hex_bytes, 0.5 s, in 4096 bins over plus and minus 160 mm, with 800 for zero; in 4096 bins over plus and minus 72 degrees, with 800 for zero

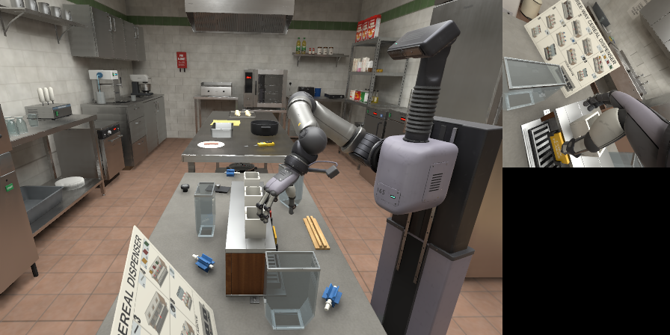R 74 338 622, -1 100 2, -88 0 -48, 69, tips 13 -1 104, 20 79 106, 6 80 106, -8 34 55. Base. Camera 563, 1 33 94, 100 -2 0

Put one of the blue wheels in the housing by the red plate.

B5E5CD82D7ED80F3B426B800800800800800800800800800800800800800800800
